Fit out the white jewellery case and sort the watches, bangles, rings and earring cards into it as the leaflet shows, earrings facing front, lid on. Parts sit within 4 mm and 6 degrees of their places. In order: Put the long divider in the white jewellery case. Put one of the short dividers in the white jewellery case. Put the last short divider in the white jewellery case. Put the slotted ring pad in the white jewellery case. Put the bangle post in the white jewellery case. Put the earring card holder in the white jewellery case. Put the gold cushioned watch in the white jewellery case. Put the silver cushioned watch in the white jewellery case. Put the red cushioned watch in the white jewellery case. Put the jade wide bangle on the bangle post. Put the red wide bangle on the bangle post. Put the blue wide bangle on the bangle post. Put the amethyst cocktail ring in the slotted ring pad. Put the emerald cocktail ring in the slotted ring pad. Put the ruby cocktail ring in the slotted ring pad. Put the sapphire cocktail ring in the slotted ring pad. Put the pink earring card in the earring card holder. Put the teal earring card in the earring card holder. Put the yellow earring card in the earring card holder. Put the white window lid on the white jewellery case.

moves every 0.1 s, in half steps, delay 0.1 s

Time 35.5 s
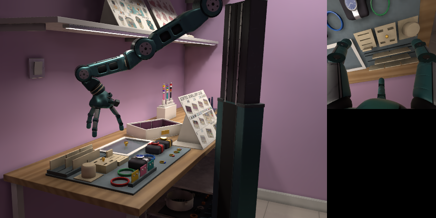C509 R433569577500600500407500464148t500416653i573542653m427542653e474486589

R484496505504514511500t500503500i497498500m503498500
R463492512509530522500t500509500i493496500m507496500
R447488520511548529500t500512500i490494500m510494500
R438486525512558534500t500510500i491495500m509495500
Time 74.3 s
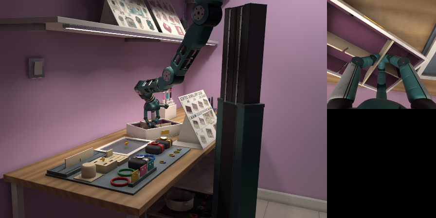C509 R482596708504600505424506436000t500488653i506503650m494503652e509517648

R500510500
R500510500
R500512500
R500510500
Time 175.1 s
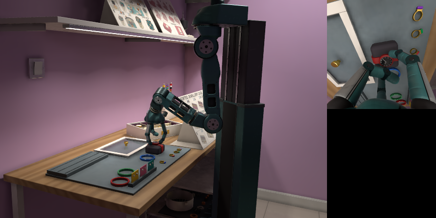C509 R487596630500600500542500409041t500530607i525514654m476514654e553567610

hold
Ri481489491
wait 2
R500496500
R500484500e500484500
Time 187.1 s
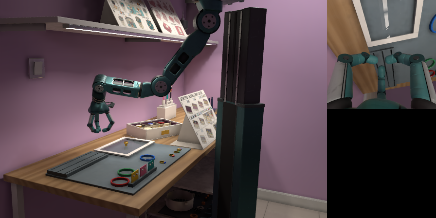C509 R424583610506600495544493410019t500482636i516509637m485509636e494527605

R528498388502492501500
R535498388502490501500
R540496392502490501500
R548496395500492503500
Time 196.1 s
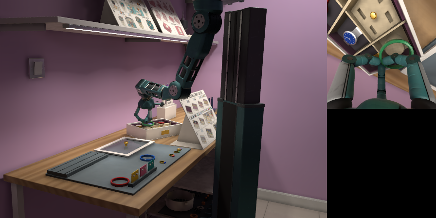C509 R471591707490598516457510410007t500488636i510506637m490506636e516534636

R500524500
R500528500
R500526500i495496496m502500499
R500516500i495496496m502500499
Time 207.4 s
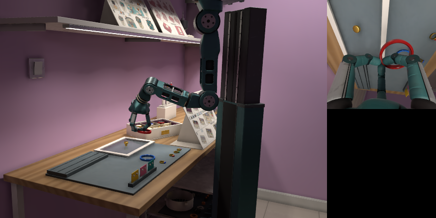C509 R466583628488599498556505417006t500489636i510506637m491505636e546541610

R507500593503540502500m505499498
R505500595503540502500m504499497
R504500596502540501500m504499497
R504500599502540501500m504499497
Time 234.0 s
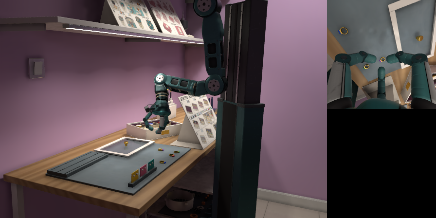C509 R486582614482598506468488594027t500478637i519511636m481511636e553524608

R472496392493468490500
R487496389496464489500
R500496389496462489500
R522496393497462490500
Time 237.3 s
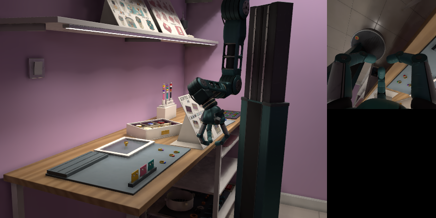C509 R545581566500600500412500547027t500478637i519511636m481511636e573525623

B506500463
B507500456
R497500501 B508500449
B509499442
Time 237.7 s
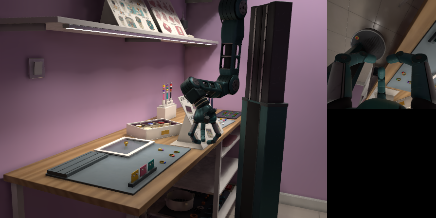C509 R536581571500600500418500557027t500478637i519511636m481511636e570525625

B510499436
R499500502500502500500 B511499432
B512499428
B513499423
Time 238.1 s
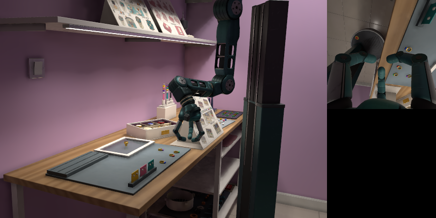C509 R521581582500600500430500572027t500478637i519511636m481511636e565525628

B513499420
B513499417
B514499415
B514499414
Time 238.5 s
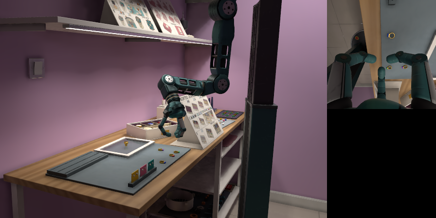C509 R506581599500600500449500586027t500478637i519511636m481511636e560525634

B514499414
B514499413
R500500500 B514499414
B513499417
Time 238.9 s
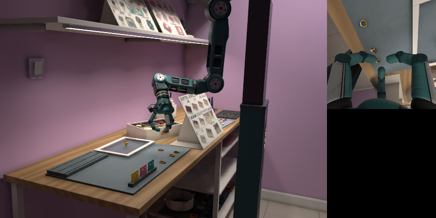C509 R495581621500600500473500596027t500478637i519511636m481511636e556525641

B512499421
B512499424
B512499427
B511499432
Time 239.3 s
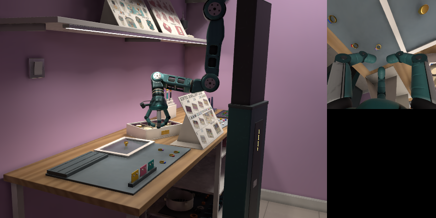C509 R490581642500600500495500600027t500478637i519511636m481511636e554525648

B510499439
B509499446
B508499452
B507499458
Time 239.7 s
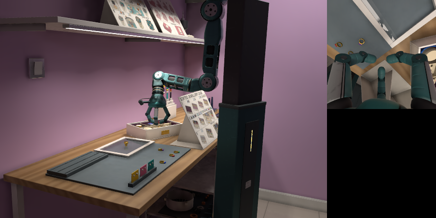C509 R490581659500600500513500599027t500478637i519511636m481511636e554525653

R501500497 B505499466
B504499474
B503499482
B502499489
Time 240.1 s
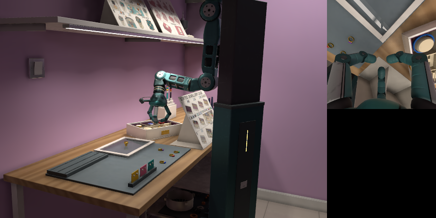C509 R491581668500600500522500598027t500478637i519511636m481511636e554525656

R499500498500498500500
hold
hold
hold
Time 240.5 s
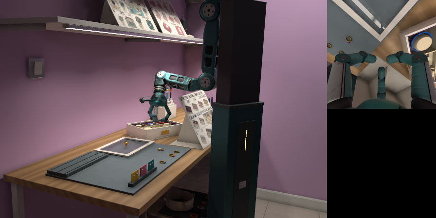C509 R491581669500600500523500597027t500478637i519511636m481511636e554525656

hold
R501492494502490499500t500502499i499499499m501499499 B500500500
R502484483502478499500t500504498i496498498m504498498
R506490462507458502500t500502499i499499499m501499499
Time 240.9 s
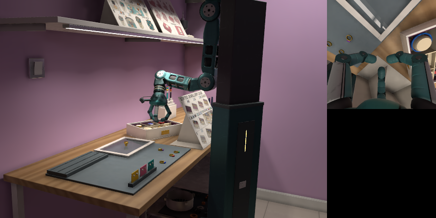C509 R491580668500600500518500598026t500479636i518511636m481511636e553525656

R509502444513440507500t500500501i500500501m500500501
R513508439517430512500
R512508442518430516500
R512506447519430518500
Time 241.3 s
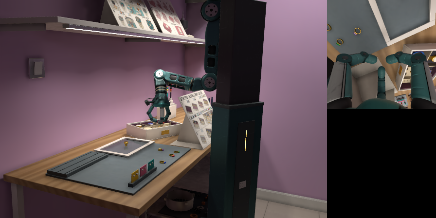C509 R493581655490599511470487594024t500480637i518510636m482510636e558524655

R510506454521428517500
R509506460522428515500
R509508460523428513500
R509510463523428510500
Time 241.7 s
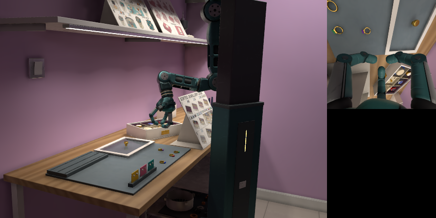C509 R494582648473595516433470568024t500480637i518510637m482510636e563524656

R508512465522428508500
R508516468522428505500
R508522471525428503500
R504526473527428499500
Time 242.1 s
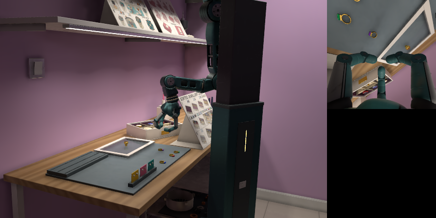C509 R496585640459590514411457513024t500480637i518510637m482510636e564524659

R503530478528428496500
R502534483529430492500
R502538486531432488500
R500544490532434485500
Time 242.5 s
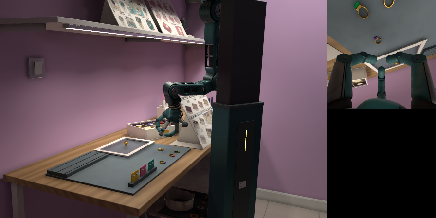C509 R496592636457590511416465458024t500480637i518510637m482510636e560524659

R501550494532438485500
R502552499521448494500
R503546500508460501500
R502526503501476502500
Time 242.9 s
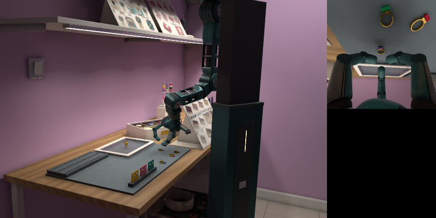C509 R496603635458590509438479425024t500480637i518510637m482510636e557524657

R501508502
R500500500
hold
hold
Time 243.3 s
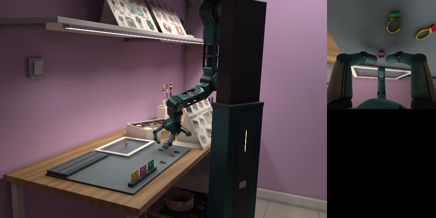C509 R496604635457590507441478422024t500480637i518510637m482510636e557524657

hold
R498512501501504502500
R497524500500506503500
R497528500498506501500
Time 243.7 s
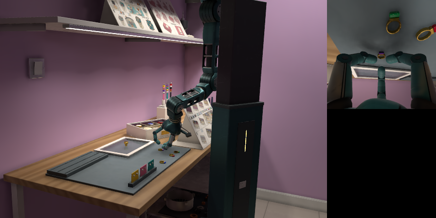C509 R496606635456590508440478423024t500480637i518510637m482510636e556525656

R500522500
R500512500
R500504500
Rt500499500
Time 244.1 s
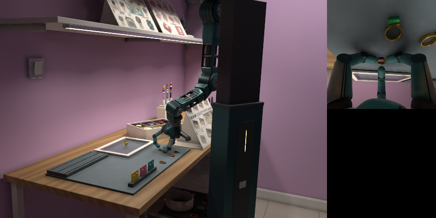C509 R496609635457590509438478424024t500480636i517510636m482510636e555524655

hold
Rt500502500i498499500m502499500
Rt500504500i496498500m504498500
Rt500504501
Rt500504501i496498501m504498500
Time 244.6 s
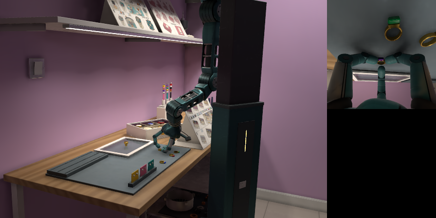C509 R496609635457590509438478424017t500484636i514508636m485509636e555525655

Rt500503501i496498501m504498500
Rt500498500i501500500m504498500
Rm504498500
Rt500502499i497498498m501499499
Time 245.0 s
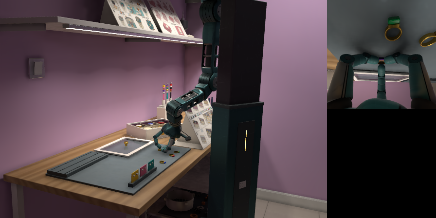C509 R496609635457590508439477424014t500483636i514508636m489506636e555525655

Rt500505498i494497497m503498497
Rt500506497i492495495m505497495
Rt500507496i491495494
hold
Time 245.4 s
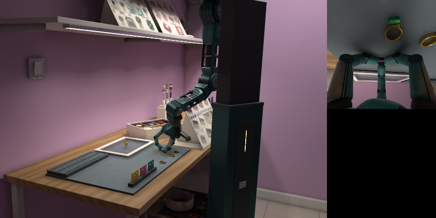C509 R496609635457590509438477424010t500484636i514508636m493504632e555525655

hold
R500482500
R500460500
R498436501500504497500
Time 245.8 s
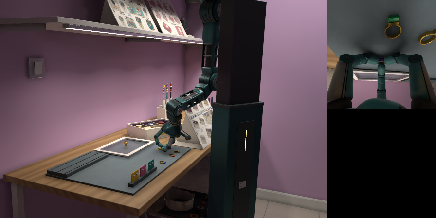C509 R496605635457590508439477424009t500484636i514508636m494503632e556525657

R497418505498508497500t500506497i492495495m500500501
R487410523491506505500t500507496i491495494
R475412543486504511500
R459432568492504509500m500500499
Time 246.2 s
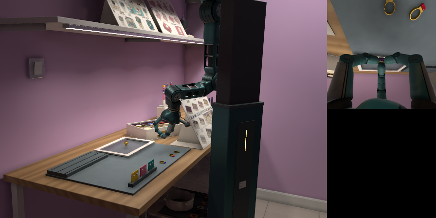C509 R493588639455589505436472428009t500484637i514508637m494503632e562524660

R445452582498508501500
R436474589503512495500
R431486593504514489500
R431494596504516486500
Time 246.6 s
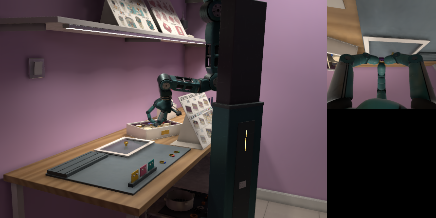C509 R481581657458591507431473433009t500484637i514508637m494503631e557524656

R433498599502518486500
R441500603500520484500
R452498607499520486500
R467498610496522485500
